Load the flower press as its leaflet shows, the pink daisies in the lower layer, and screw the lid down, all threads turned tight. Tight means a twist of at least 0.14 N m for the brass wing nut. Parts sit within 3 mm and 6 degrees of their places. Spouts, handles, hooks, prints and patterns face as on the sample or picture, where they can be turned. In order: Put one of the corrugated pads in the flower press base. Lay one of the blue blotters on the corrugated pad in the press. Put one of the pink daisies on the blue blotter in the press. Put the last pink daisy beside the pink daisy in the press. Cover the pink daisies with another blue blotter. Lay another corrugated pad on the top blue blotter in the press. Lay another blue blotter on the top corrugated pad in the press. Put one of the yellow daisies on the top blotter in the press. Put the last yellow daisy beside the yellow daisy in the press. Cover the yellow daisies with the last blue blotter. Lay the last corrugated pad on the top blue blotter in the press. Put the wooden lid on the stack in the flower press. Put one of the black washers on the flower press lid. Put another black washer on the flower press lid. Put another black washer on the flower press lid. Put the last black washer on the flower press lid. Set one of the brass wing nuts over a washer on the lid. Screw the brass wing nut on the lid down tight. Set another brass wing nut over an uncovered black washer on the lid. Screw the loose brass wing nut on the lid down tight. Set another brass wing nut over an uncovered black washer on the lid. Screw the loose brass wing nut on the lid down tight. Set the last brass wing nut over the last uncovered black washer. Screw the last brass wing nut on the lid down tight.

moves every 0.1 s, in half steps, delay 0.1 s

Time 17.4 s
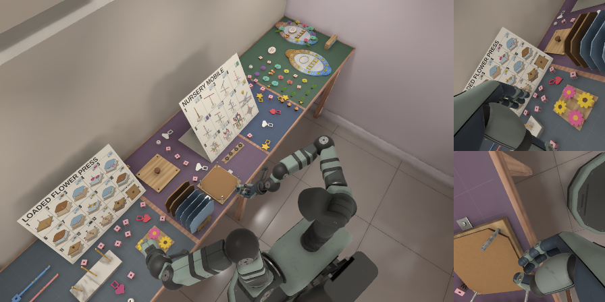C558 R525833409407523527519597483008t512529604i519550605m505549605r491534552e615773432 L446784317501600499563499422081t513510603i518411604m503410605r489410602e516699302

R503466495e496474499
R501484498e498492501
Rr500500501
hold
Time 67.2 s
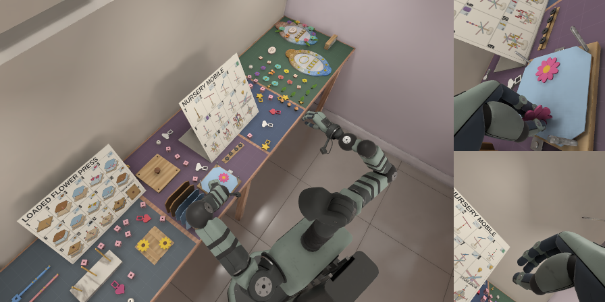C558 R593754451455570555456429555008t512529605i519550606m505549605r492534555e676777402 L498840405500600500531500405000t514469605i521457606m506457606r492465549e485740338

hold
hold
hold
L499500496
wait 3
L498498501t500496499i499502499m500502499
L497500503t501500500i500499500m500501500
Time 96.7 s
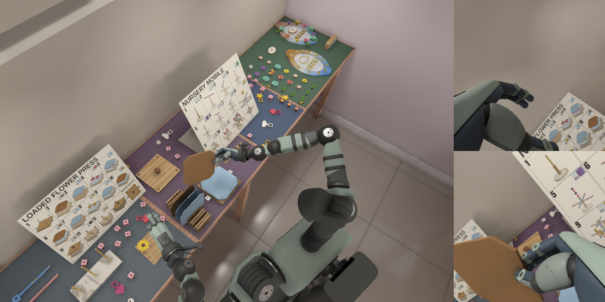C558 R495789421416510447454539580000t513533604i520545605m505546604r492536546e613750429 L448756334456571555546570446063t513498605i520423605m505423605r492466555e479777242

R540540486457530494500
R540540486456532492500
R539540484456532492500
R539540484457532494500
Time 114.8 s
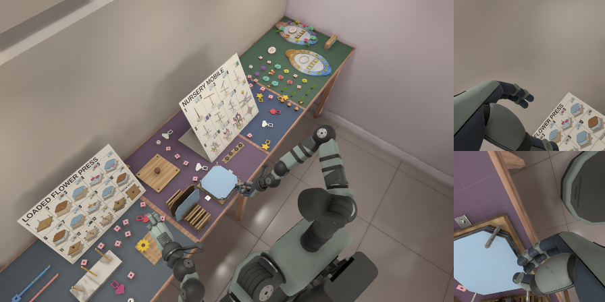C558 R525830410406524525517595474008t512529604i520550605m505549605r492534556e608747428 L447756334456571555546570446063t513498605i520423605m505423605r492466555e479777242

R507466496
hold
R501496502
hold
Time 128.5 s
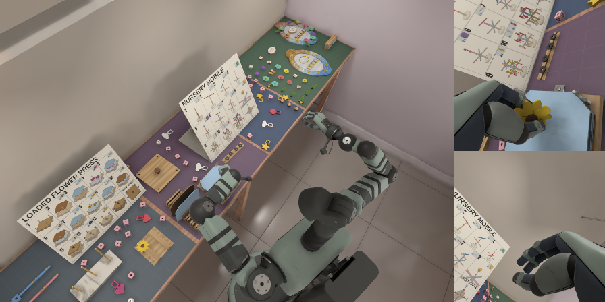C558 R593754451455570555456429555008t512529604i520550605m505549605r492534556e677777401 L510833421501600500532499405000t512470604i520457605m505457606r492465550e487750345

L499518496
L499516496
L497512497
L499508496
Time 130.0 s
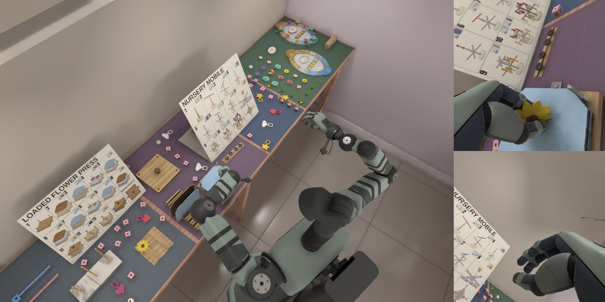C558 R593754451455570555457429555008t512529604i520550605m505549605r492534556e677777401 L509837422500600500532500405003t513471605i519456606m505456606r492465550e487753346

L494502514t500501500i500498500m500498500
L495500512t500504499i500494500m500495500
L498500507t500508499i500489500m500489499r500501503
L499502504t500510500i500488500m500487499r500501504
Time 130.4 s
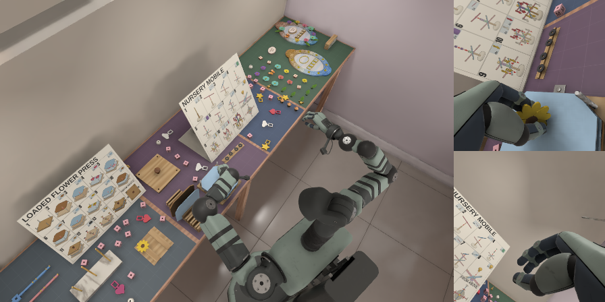C558 R593754451455570555457429555008t512529604i520550605m505549605r492534556e677777401 L508838425500600500532500405009t513474604i519452605m505453606r492465550e489754348

L499502502t500512500i501488500m500487500r500501504
L498502501t500512500i501488500m500488500r500501503
L498502501t500512500i500489500m500489500
L498502501t500511500i500489500m500489500r500500501
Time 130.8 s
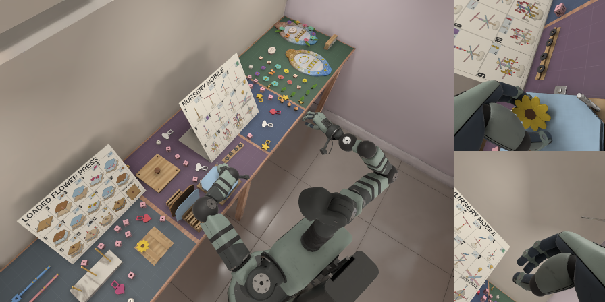C558 R593754451455570555456429555008t512529604i520550605m505549605r492534556e677777401 L508839426500600500532500405038t513488604i520437605m505436605r492466555e489755348

L499500502t500511500i500489500m500489500
L499500502t500509500i500491500m500491500
L498502501t500505500i500494500
L498502501t500501500
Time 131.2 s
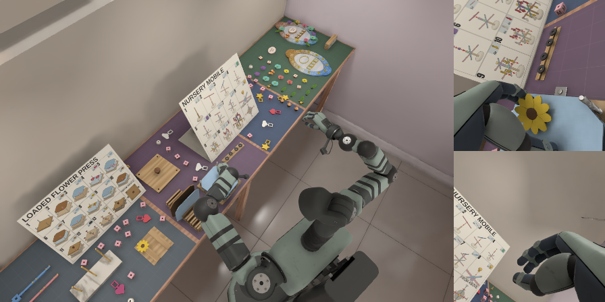C558 R593754451455570555456429555008t512529604i520550605m505549605r492534556e677777401 L507839427500600500532500405064t512500605i520424605m505424605r492466555e490756349

L498500501t500499500m500499500
L498500501
Lt500499500
L500500500
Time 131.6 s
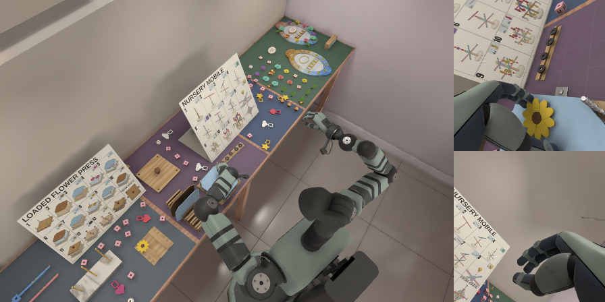C558 R593754451455570555456429555008t512529604i520550605m505549605r492534556e677777401 L507840427500600500532500405065t512500604i520422605m505422605r492466555e490756349

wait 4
L499498496
hold
hold
L499498496
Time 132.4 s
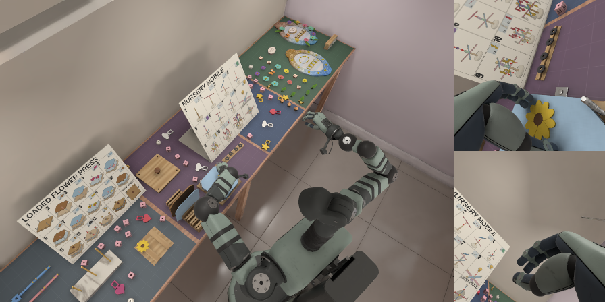C558 R593754451455570555456429555008t512529604i520550605m505549605r492534556e677777401 L507840428500600500532500405065t512500604i520422605m505422605r492466555e490756349

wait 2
L498498501
L497500503
L499502502
L498504501
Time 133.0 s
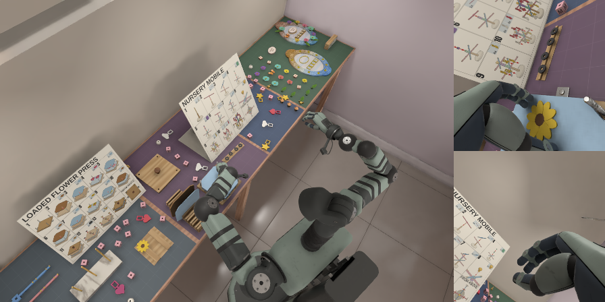C558 R593754451455570555457429555008t512529604i520550605m505549605r492534556e677777401 L506840428500600500532500405065t512500604i520422605m505422605r492466555e490756349

L499502498502500499500
hold
hold
hold
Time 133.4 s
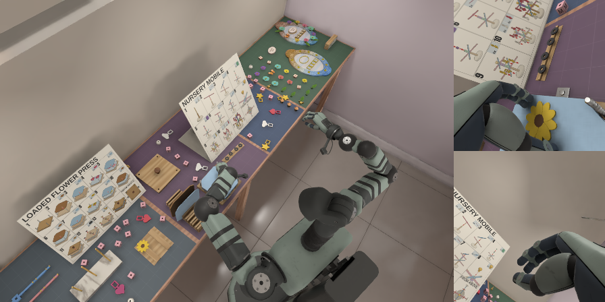C558 R593754451455570555457429555008t512529604i520550605m505549605r492534556e677777401 L506841428500600500532500405065t512500604i520422605m505422605r492466555e490757349

Lt500498500i500501500m500502500
Lt500495500i500504500m500505500
hold
Lt500495500i500504500m500504500
Lt500496500i500501500
Lt500493500i500502500m500503500r500500498
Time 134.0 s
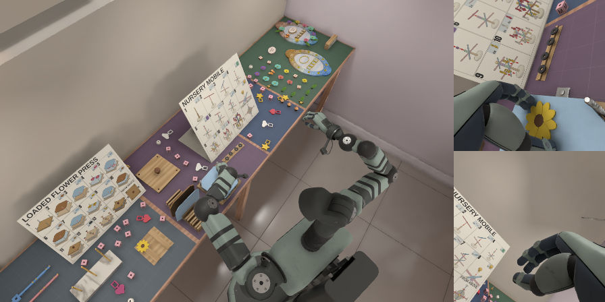C558 R593754451455570555457429555008t512529604i520550605m505549605r492534556e677777401 L506840428500600500532500405055t512495604i520427605m505427605r492466555e490757349

Li500503500m500503500
Lt500494500m500503500r500500497
Li500503500m500503500
Lt500497500i500502500r500500498
L499500498500498500500t500499500i499500500m500499500r500499499
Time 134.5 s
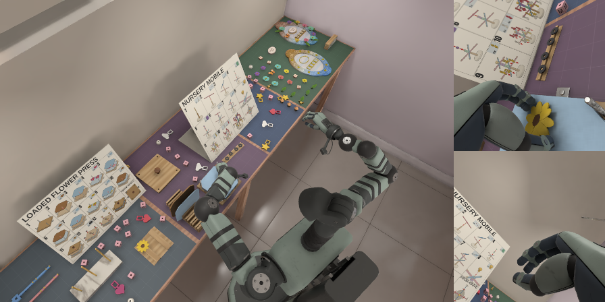C558 R593754451455570555457429555008t512529604i520550605m505549605r492534556e677777401 L506840428500600500532500405048t512490604i520430605m505430605r492466552e490757349

L499500496500494500500t500501500i500499500r500499500
L501500496500488500500r500500501
L501500496500480500500r500500502
L500500494500470500500t500501500i500499500
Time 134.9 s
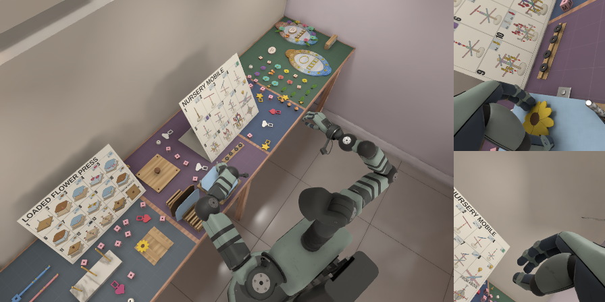C558 R593754451455570555456429555008t512529604i520550605m505549605r492534556e677777401 L506840428500600500538500407049t512491604i520429605m505429605r492466552e491757350

L502500491502466499500
L502500493502468499500t501501500r500500501
L500500494500476500500e520514517
L501500496500484500500
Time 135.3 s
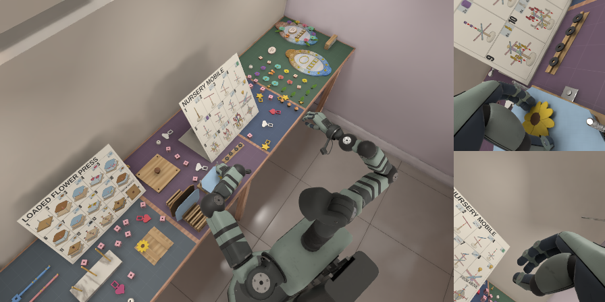C558 R593754451455570555457429555008t512529604i520550605m505549605r492534556e677777401 L507840427500600500558500418050t512491604i520429605m505428605r492466554e495758353

L499500496500490500500t501501500
hold
Lt500501500r500501501
hold
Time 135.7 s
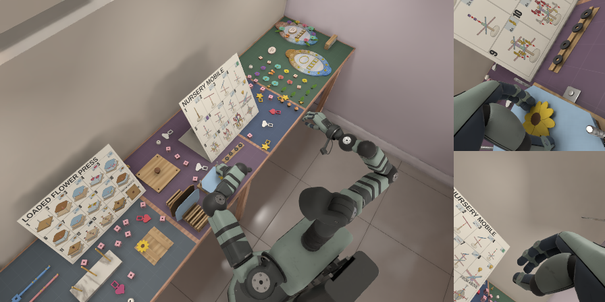C558 R593754451455570555457429555008t512529604i520550605m505549605r492534556e677777401 L506840427500600500563500422051t513492604i520429605m505428605r492466554e497759354

L501500498500502500500
L501500498500508500500
L501500498500512500500
hold
L499500496500504500500
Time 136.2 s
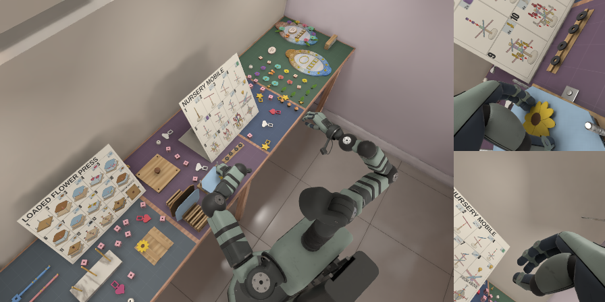C558 R593754451455570555457429555008t512529604i520550605m505549605r492534556e677777401 L507840427500600500560500420051t513492604i520429605m505429605r492467555e496759354

hold
hold
hold
Lt500502500i500498500m500498500
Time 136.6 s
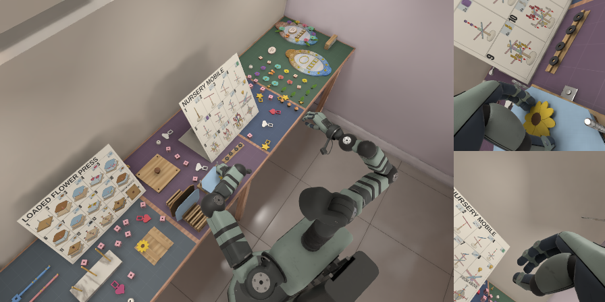C558 R593754451455570555457429555008t512529604i520550605m505549605r492534556e677777401 L507840427500600500557500418051t513492604i520429605m505428605r492467555e496758353

Lt500504500i500496500m500496500
Lt500506500i500495500m500495500r500500501
Lm500495500
Lt500505500m500496500
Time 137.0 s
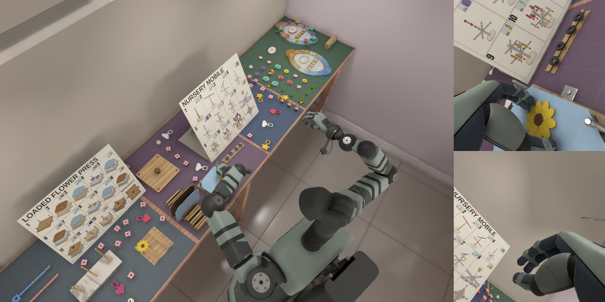C558 R593754451455570555457429555008t512529604i520550605m505549605r492534556e677777401 L507841427500600500557500418059t513496604i520424606m505425605r492467555e496758353

L499498498
Lm500497501
Lt499500500
L499494498t500499500
L499488498
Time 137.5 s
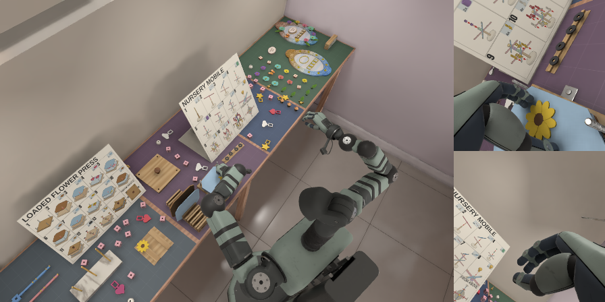C558 R593754451455570555457429555008t512529604i520550605m505549605r492534556e677777401 L507840427500600500557500418064t513500604i520423605m505422605r492467556e496758353

L499476498m500501500
L499470498
L501472496
L501482496m500501500
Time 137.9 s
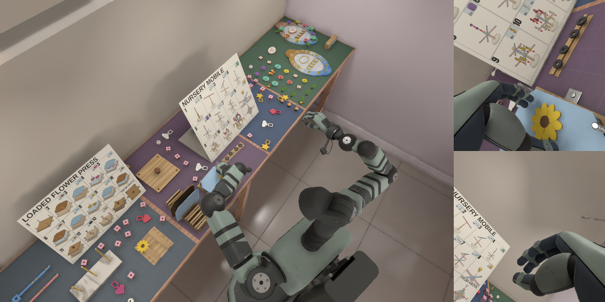C558 R593754451455570555456429555008t512529604i520550605m505549605r492534556e677777401 L506836427500600500557500418064t513499604i520423605m505422606r492467556e496756353

hold
L499496498
hold
hold
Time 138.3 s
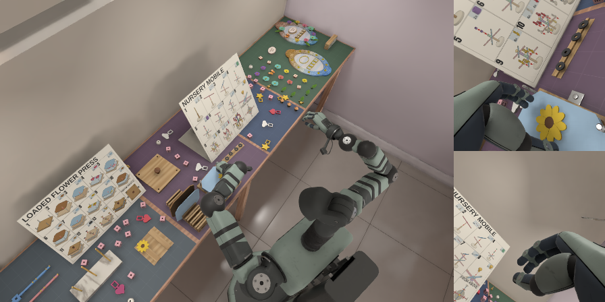C558 R593754451455570555457429555008t512529604i520550605m505549605r492534556e677777401 L507834427500600500557500418063t513499604i520423605m505423606r492467556e496754353

L495490489507500504500t500498500i500501500m500501500
L484478480517498510500t500495500i500504500m500504500
L470462467530496516500t500495500m500505500
L460452455539494520500t500495500i500504500m500505500
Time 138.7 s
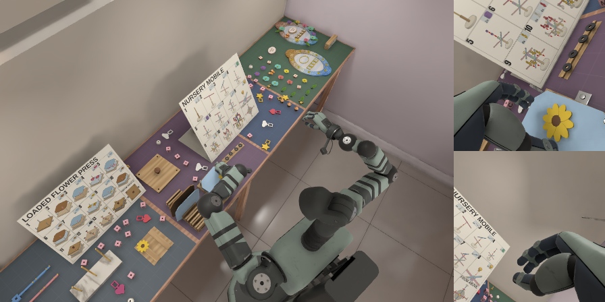C558 R593755451455570555457429555008t512529604i520550605m505549605r492534556e677777401 L504831425495600508558510419058t513496604i520426605m505425606r492467556e493753351

L452448443545494520500t500496500i500501500m500502499e450480450
L446450436547494518500t500487500i500506500m500506499r500500498e446488443
L440454430547492511500t500499500i500500499m500501500r500499500e444492435
L435458425543490504500i500501500e443494427
